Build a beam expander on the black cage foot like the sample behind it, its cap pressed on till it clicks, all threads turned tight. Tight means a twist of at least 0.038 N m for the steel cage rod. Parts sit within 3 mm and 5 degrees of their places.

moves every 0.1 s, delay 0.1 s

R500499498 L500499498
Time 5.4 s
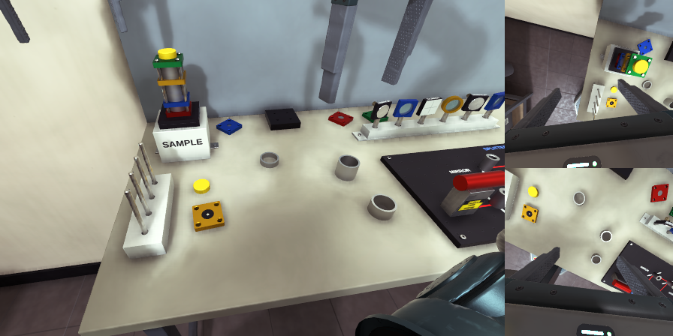C541 R543535343500600500588500548128e616474299 L430520362500600500587500549128e423478281 E470541

B500497500
B499488500
B497475500
B495463500
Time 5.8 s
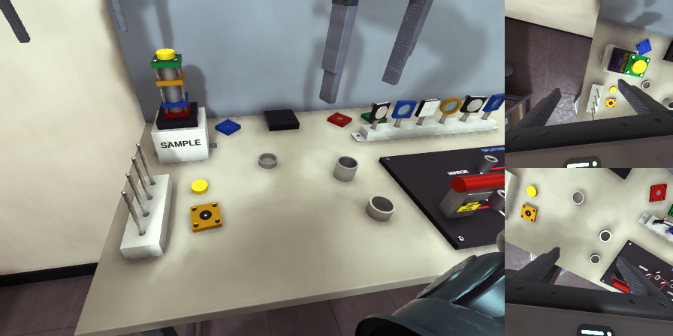C541 R544535343500600500588500548128e617474299 L431520362500600500587500549128e425478282 E470541

L505499500 B494453500
R503500500 B494445500
B494441500
B493439500
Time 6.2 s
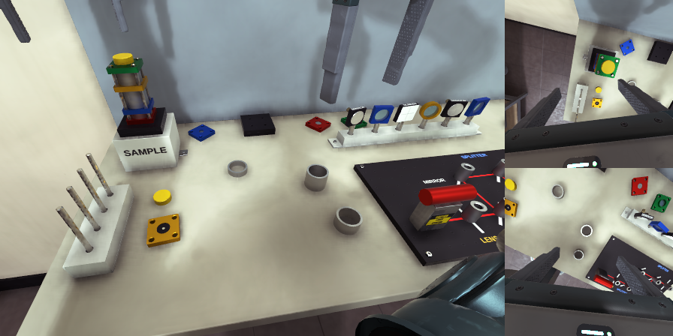C541 R544535343500600500588500548128e613474298 L431520362500600500587500549128e421478280 E470541

B493440500
B493444500
B494450500
B495457500
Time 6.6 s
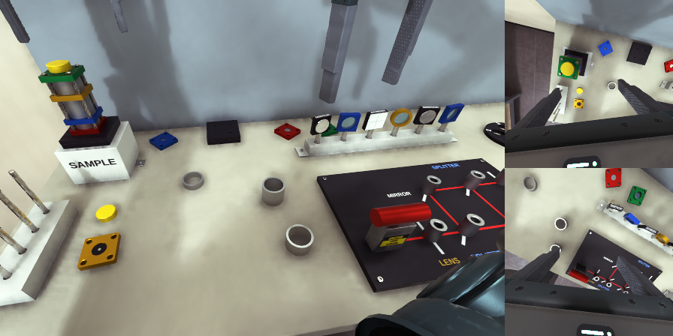C541 R543535343500600500588501548128e612474298 L430520362500600499587501549128e420478280 E470541

B497467500
B498480500
B499492500
hold
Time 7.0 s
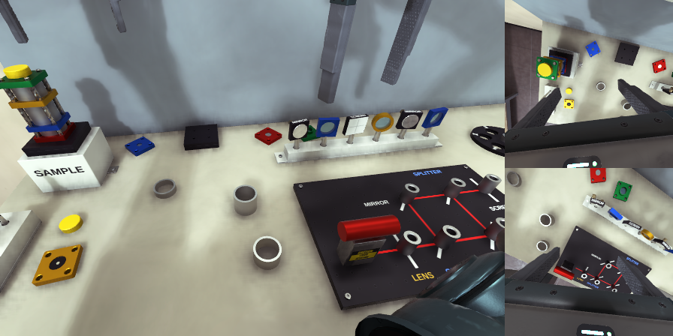C541 R543536343499600500588501548128e614473298 L430520362499600499587501549128e422478280 E470541

B500500500
B500498500
B500496500
B499495500
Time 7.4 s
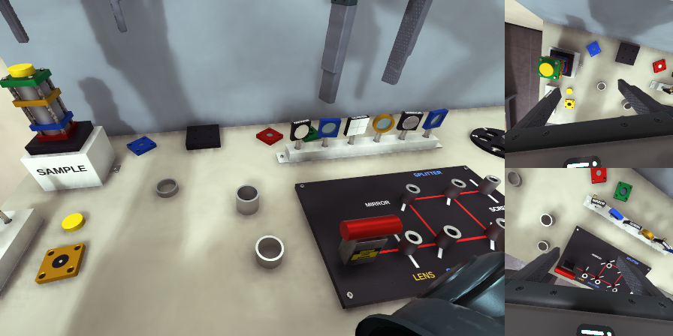C541 R543535343500600500588500548128e616474299 L430520362500600500587500549128e424478281 E470541

B499494500
B499494500
B500494500
B499493500
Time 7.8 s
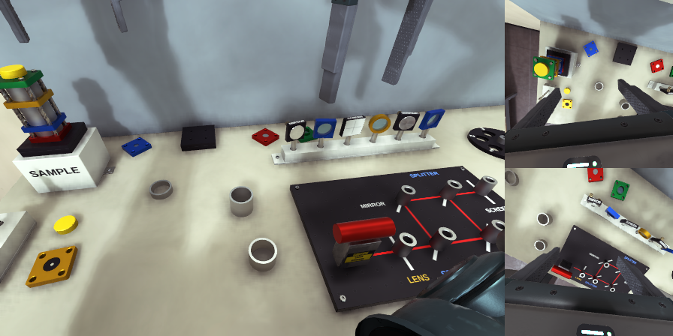C541 R543535343500600500588500548128e615474299 L430520362500600500587500549128e423478281 E470541

B499492500
B499491500
B499491500
B499490500
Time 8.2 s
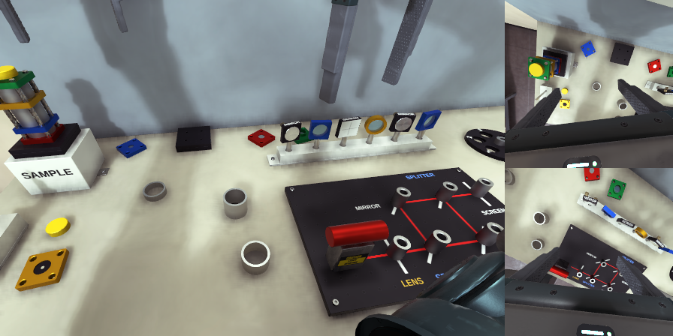C541 R543535343500600500588500548128e615474299 L430520362500600499587500549128e423478281 E470541

B499490500
B499490500
B499490500
B499489500
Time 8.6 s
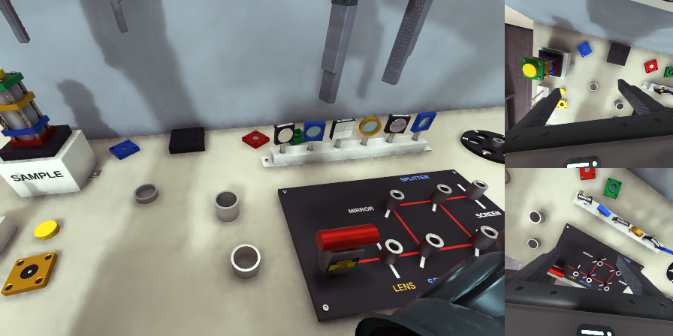C541 R543535343500600500588500548128e616474299 L430520362500600499587500549128e423478281 E470541

B499489500
B498489500
B498489500
B499490500
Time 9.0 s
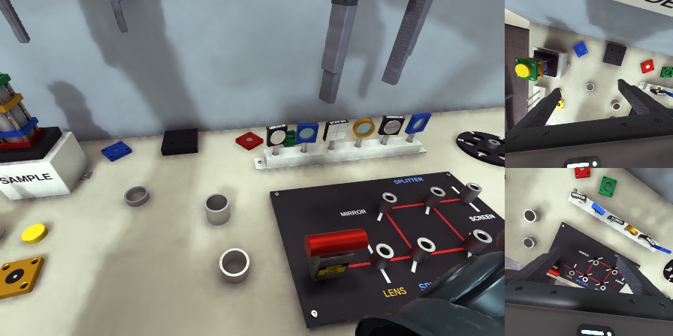C541 R543535343500600500588500548128e615474299 L430520362500600499587500549128e423478281 E470541

B499490500
B499490500
B499490500
B499491500
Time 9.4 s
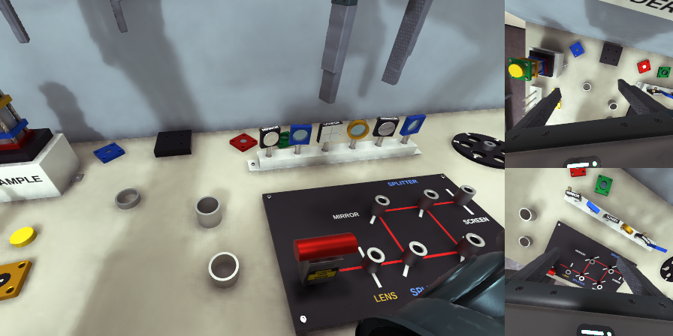C541 R543535343500600500588500548128e615474299 L430520362500600499587500549128e423478281 E470541

B499492500
B499492500
B499493500
B499494500
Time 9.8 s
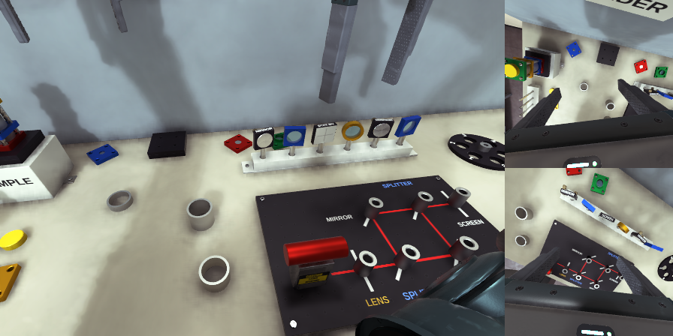C541 R543535343500600500588500548128e616474299 L430520362500600499587500549128e423478281 E470541

B499495500
B500495500
B500496500
B500497500
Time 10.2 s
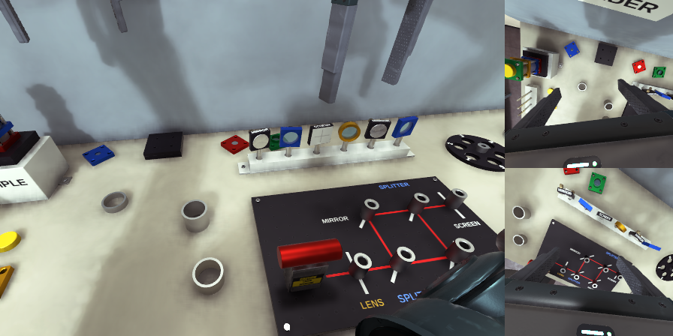C541 R543535343500600500588500548128e616474299 L430520362500600500587500549128e423478281 E470541

B500498500
B500498500
hold
hold
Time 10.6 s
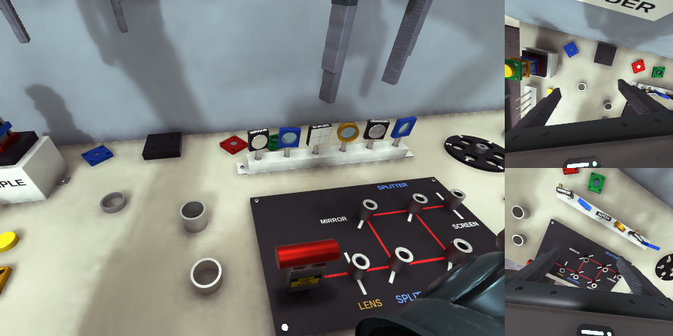C541 R543535344500600500588500548128e616474300 L430520362500600500587500549128e424478282 E470541

hold
B500504500
B501510500
B501510500
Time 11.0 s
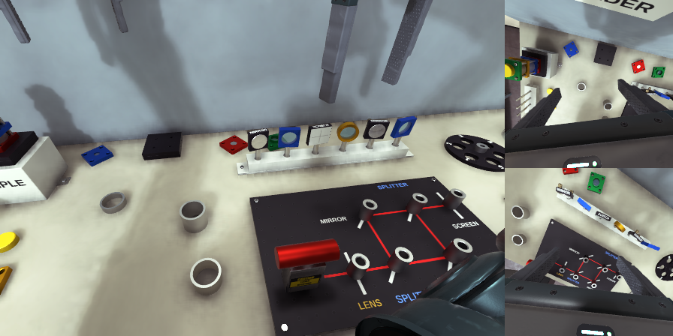C541 R543536344500600500588501548128e615474299 L430520362500600499587501549128e423478282 E470541

hold
hold
hold
hold
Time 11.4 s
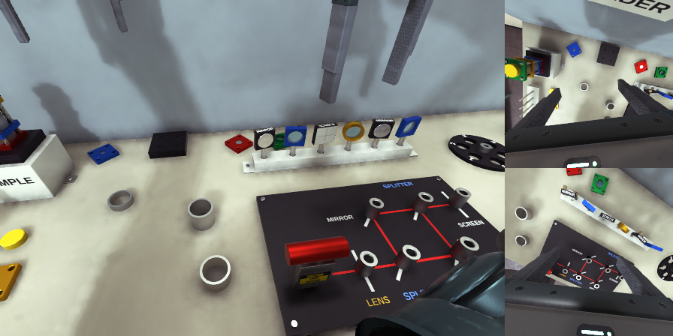C541 R543535343500600500588500548128e616474299 L431520362500600500587500549128e424478281 E470541

hold
hold
hold
hold
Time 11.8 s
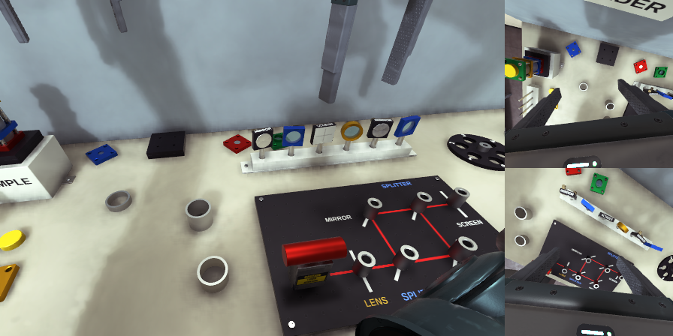C541 R543535343500600500588500548128e616474299 L430520362500600499587500549128e424478281 E470541

hold
hold
hold
hold
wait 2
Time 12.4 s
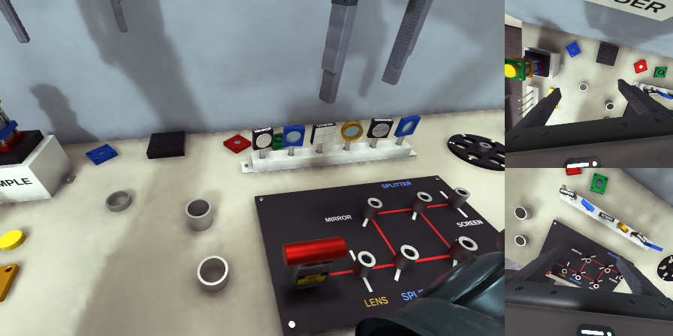C541 R543535343500600500588500548128e616474299 L430520362500600499587500549128e423478281 E470541

E504500
E522497
E552494
E587490
E616487
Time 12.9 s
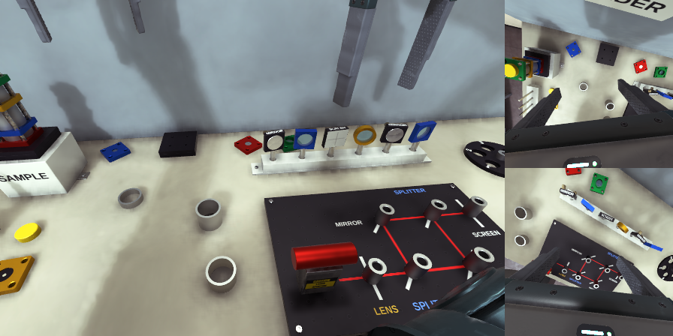C541 R552535339500600500591500541128e621474289 L441520367500600499591500542128e428478287 E475540

E632485
E633485
E618486
E590489
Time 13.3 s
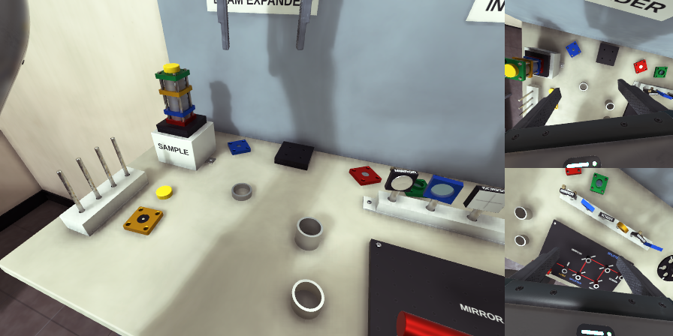C537 R600537298500600500600500490128e634475220 L517521377500600500600500491128e466479314 E505537

E554494
hold
hold
hold
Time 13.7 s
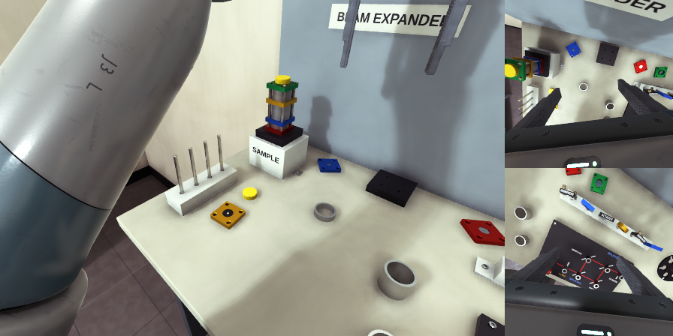C535 R616537264500600500592500461128e625476179 L561522364499600500592500461128e493480320 E522535

hold
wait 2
L506507500500503500474
L516516501501507499500e514517508
L529529502501512499500e524526509
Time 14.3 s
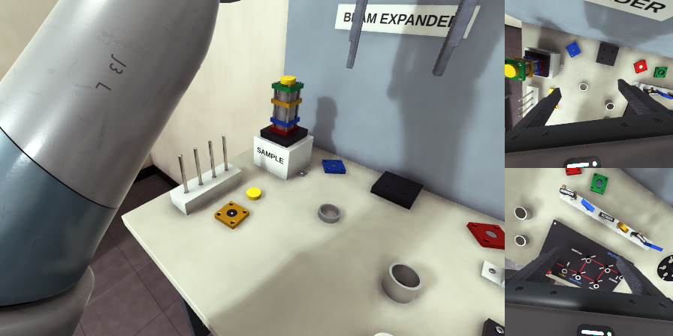C535 R616537263500600500591500460128e625476178 L563522364500600500591500459127e494481320 E523535

L538538503502515499500e532533508
L543544503502518499500e539540506
L544546502502518499500e541543504
L540549502501518498500e535541503
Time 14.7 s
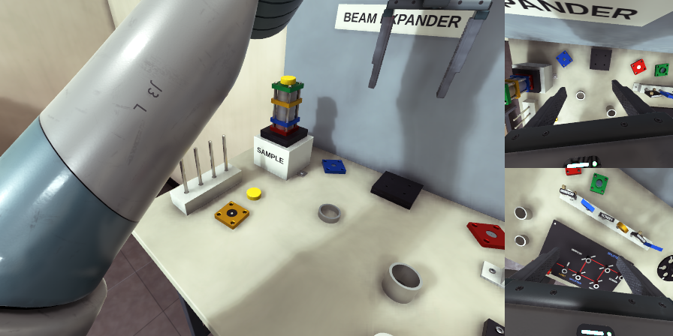C535 R616537263500600500591500460128e625476178 L574533365500600501584500446102e503490323 E523535

L534551502501516498500e526535504
L525553501501512498500e514529510
L517553501e504525514
L510553499e496521518
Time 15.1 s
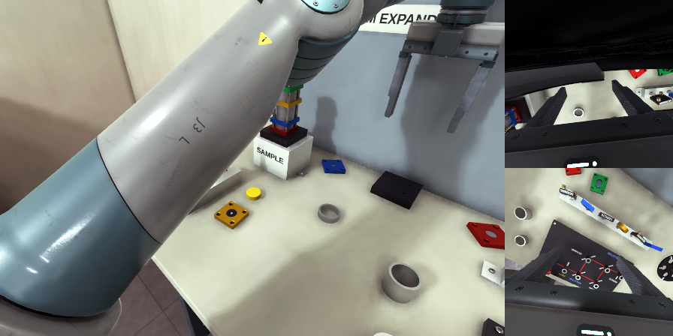C535 R616537263500600500591500460128e624476178 L587550366502600502573500431102e512501324 E523535

L504553499
L501553499
L499552499
L498545499
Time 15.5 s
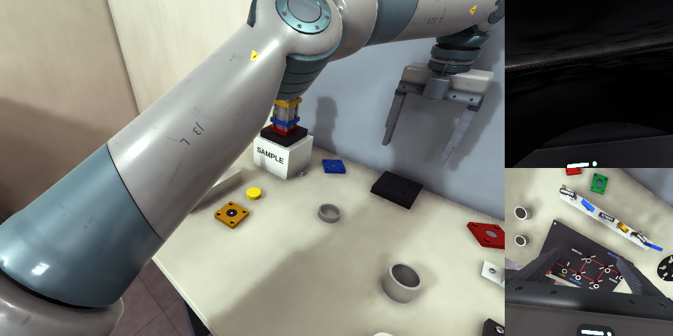C535 R616537263500600500591500460128e624476178 L590566366502600502571500429102e509507330 E523535

L498536499
L498522499
hold
hold
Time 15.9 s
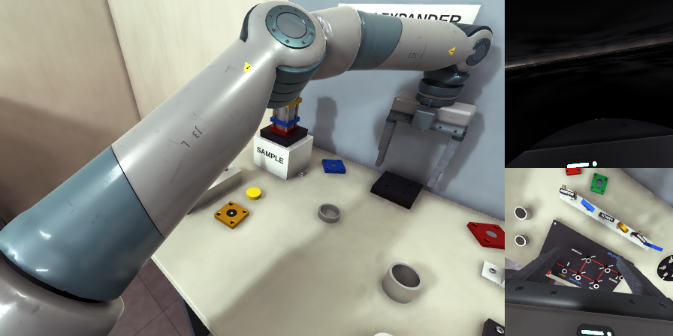C535 R616537262500600500591500460128e624476178 L590581365503600502571500430102e507511334 E523535

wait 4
L498498499
hold
hold
L498498499
hold
hold
L499506500
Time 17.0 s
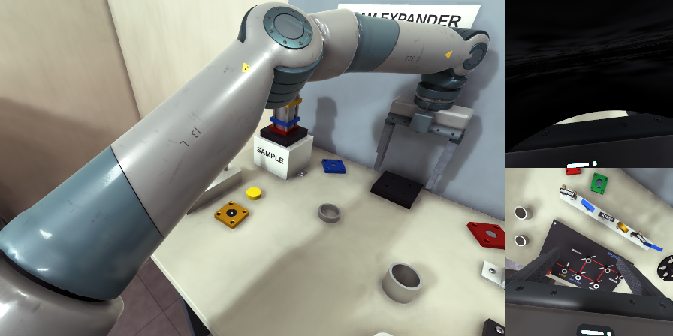C535 R616537263500600500591500460128e624476178 L589582365503600502571500430102e507511335 E523535

L499514500
L499523500
L499526500e504511503
L499524499e504510502
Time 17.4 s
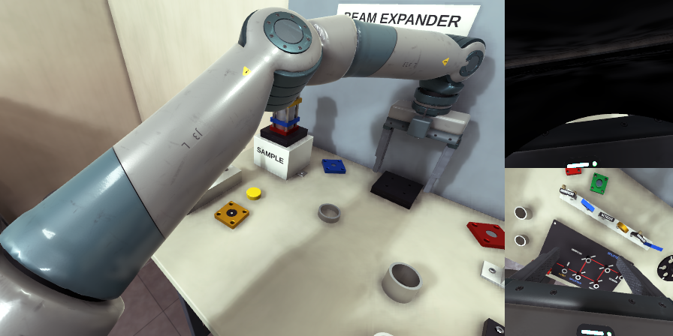C535 R616537263500600500591500460128e624476178 L589586366503600502571500430102e507513336 E523535

L499518498e504508502
L499510499
hold
hold
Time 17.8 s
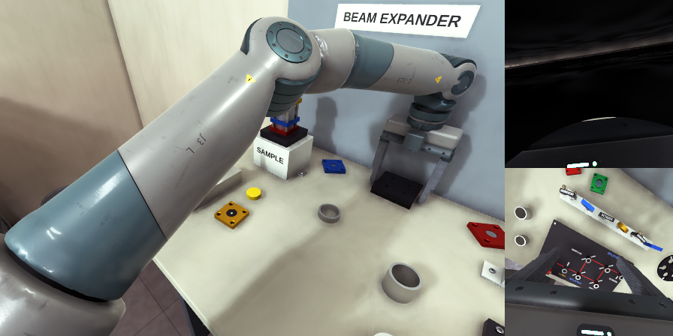C535 R616537263500600500591500460128e624476178 L590593366503600502571500430102e507515337 E523535

L498499499500500500477
hold
hold
hold
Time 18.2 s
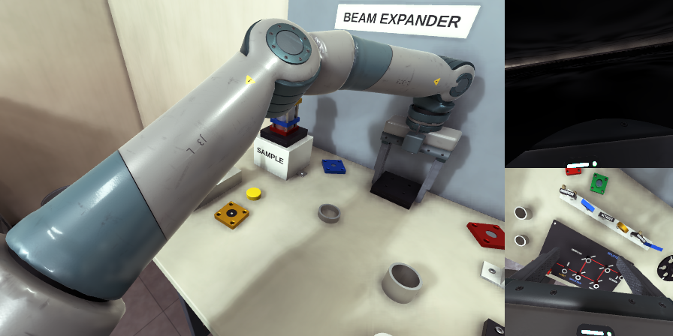C535 R616538263500600500591500460128e624476178 L590593366503600502571499430090e507515337 E523535

L499497499
L499489499
L498480499
L494469498
L488465495
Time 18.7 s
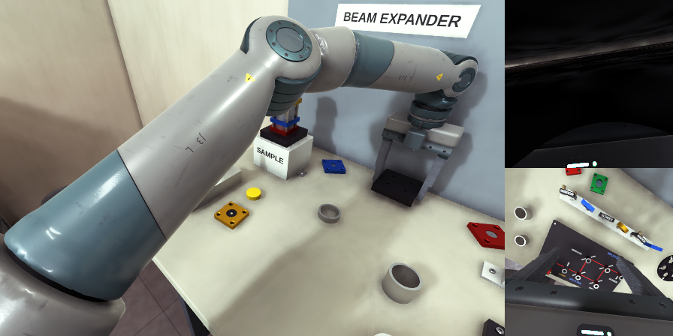C535 R616538262500600500591500460128e624476178 L589590365502600502571500429090e507514336 E523535

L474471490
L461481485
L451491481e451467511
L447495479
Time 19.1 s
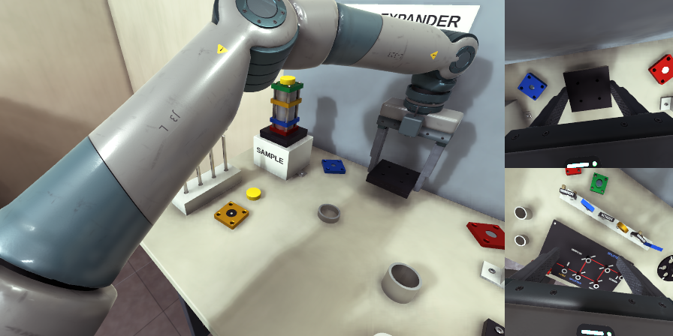C535 R616538262500600500591500460128e624476178 L581582363503600503571500430090e499506338 E523535

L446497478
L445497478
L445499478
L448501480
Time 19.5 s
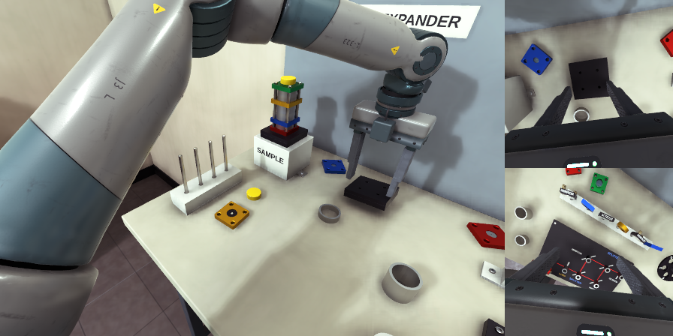C535 R616537262500600500591500460128e625476178 L564582356503600503571500430079e482496341 E523535

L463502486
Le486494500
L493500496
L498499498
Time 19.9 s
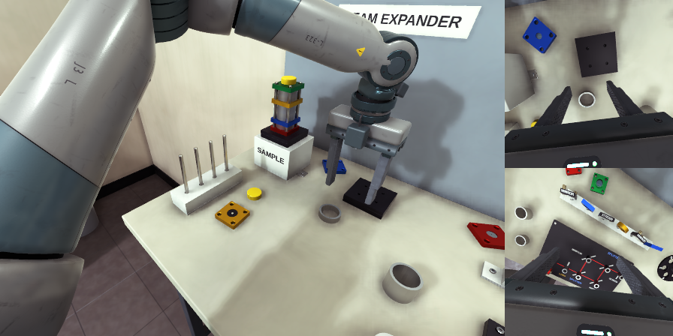C535 R616537263500600500591500460128e625476178 L553582352503600503571500430079e470491342 E523535

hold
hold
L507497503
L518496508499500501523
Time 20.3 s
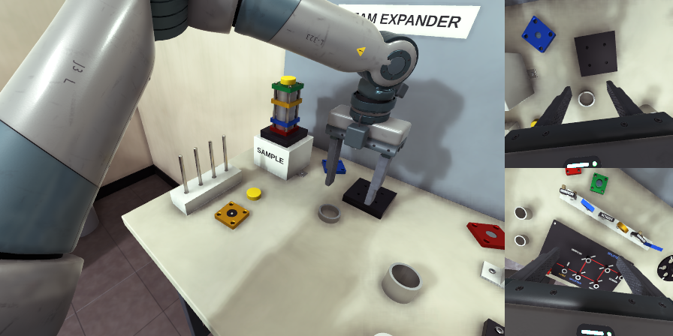C535 R616538263500600500591500460128e625476178 L553582352503600502571500430079e469491342 E523535

L532496513
L541498517499499502500
L539502516499499501500
L530504512499499501500
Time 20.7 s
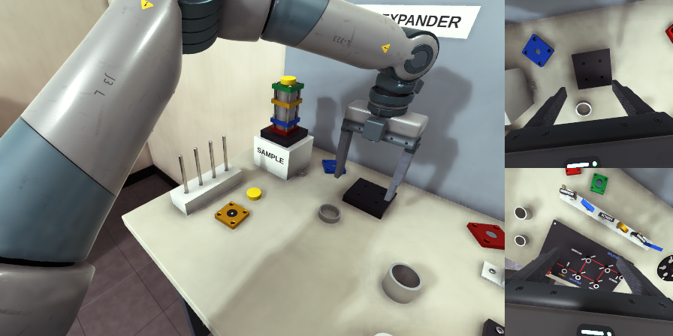C535 R616538263500600500591500460128e625476178 L564581356501600501571500430102e478495341 E523535

L517504508
hold
hold
hold
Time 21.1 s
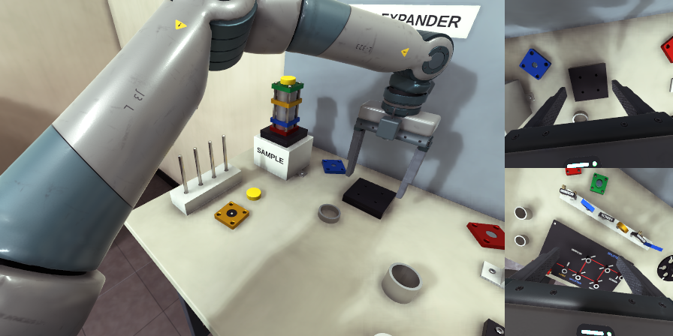C535 R616538262500600500591500460128e624476178 L569583359500600500572500430102e487500341 E523535

L499499499
hold
L499503499
L499510499e504503500
L499518499
L499524499
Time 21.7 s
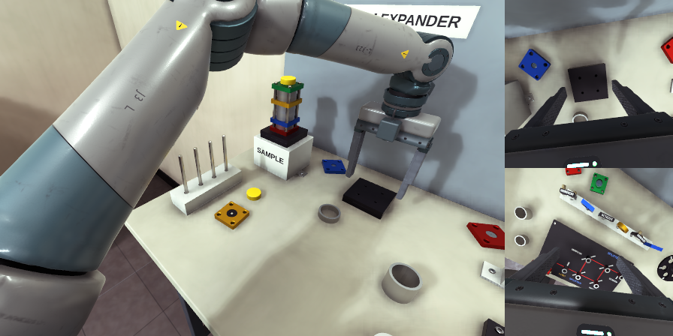C535 R616538263500600500591500460128e625476178 L570584359500600500572500430102e487500341 E523535

L499525499
L499521500
L499513500
hold
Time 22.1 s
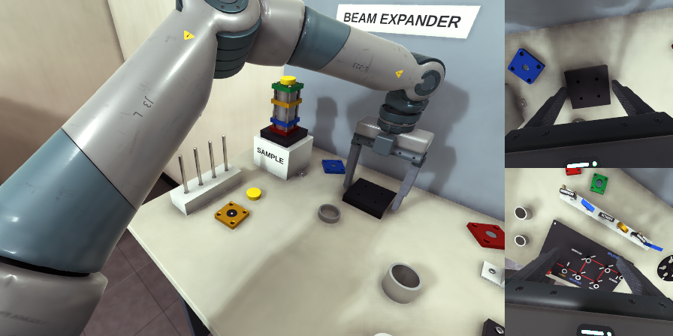C535 R616538263500600500591500460128e625476178 L570592358500600500572500430102e488503342 E523535

L499502499
hold
L499500499500500500475
hold
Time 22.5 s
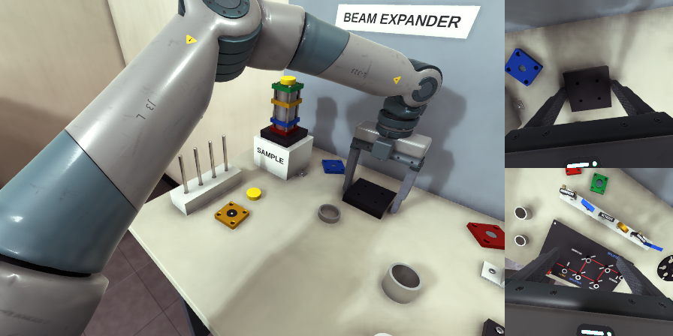C535 R616538262500600500591500460128e625476178 L570594359500600500572500430102e489504343 E523535

hold
hold
L498497496
L497494490
L495492480
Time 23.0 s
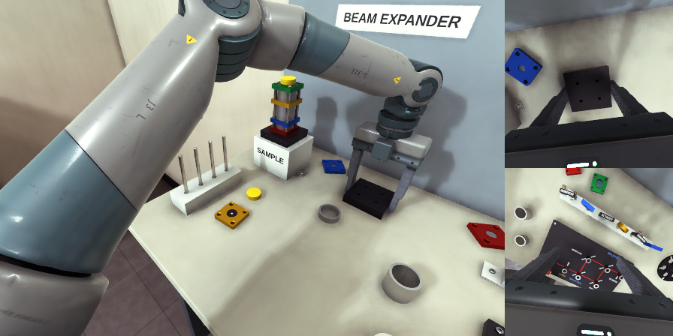C535 R616538262500600500591500460128e625476178 L570594358500600500572500430090e489504343 E523535

L494492471
L492494465e496484492
L491495462e496483491
L489496462e496483491
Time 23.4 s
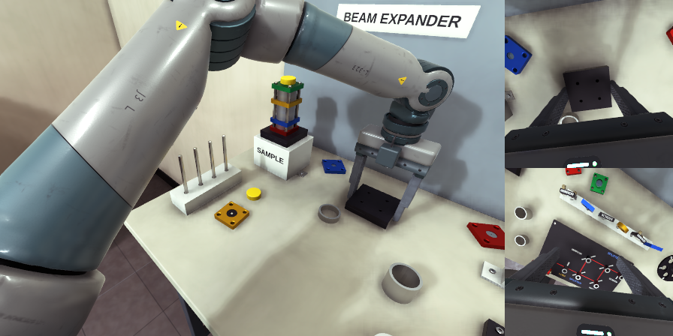C535 R616538262500600500591500460128e625476178 L568592350500600500572500430090e487500341 E523535

L488496462e495485492
L488498465e495487493
L488498468e496489494
L491500476e499493496
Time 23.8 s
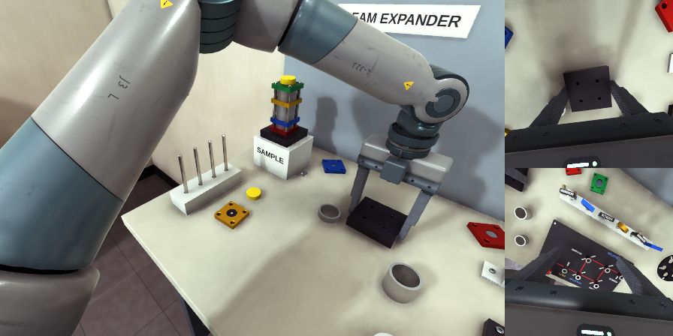C535 R616537263500600500591500460128e625476178 L565592337500600501572500430090e485494338 E523535

L493503485e501497498
L496504493
hold
hold
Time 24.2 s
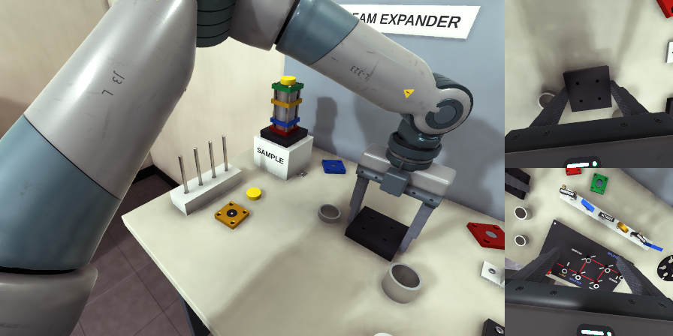C535 R616538263500600500591500460128e625476178 L563594332500600500572500430090e484492337 E523535

hold
L499500499500500500510
L499500499500500500509
hold
hold
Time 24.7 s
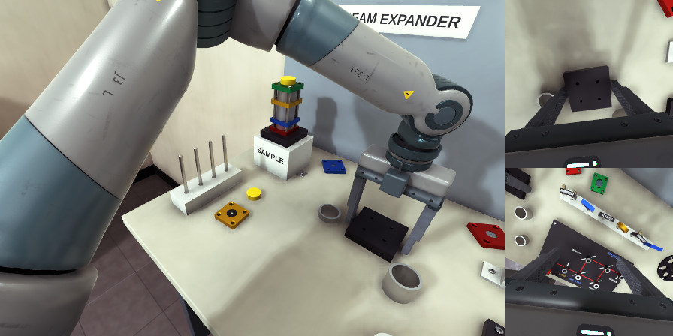C535 R616538263500600500591500460128e625476178 L563594332500600500572500430100e485492337 E523535

L499497499
L498487499
L499473499
L499456500e491484492
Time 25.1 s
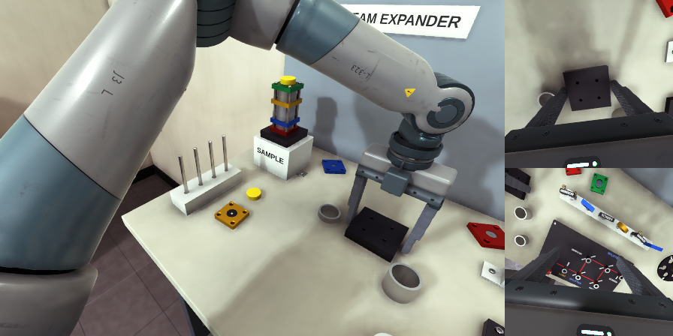C535 R616538263500600500591500460128e625476178 L563592332500600500572500430099e484492337 E523535

L498443500e489479488
L498434500e488477486
L498432499e489478485
L495432501e489480486
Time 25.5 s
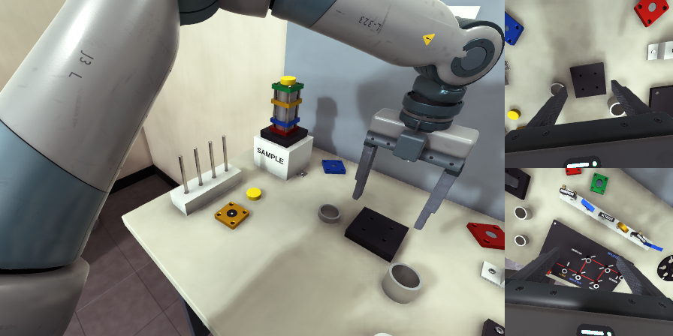C535 R616538263500600500591500460128e625476178 L563577332500600500572500430099e480486334 E523535

L489434504e486481487
L476443512e475484494
L462455520500500500460e464488500
L450472527500500500460e454494508
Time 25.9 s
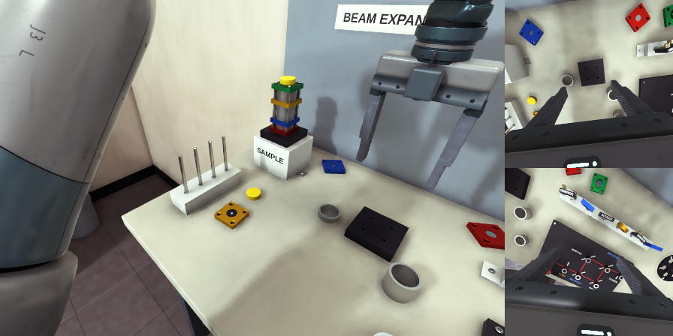C535 R616538263500600500591500460128e624476178 L558553335500600500572500430099e475479330 E523535

L443485531500500500460e449499512
L440494533500500500460e447503513
L439498534500500500464e447506513
L439500533e447509511
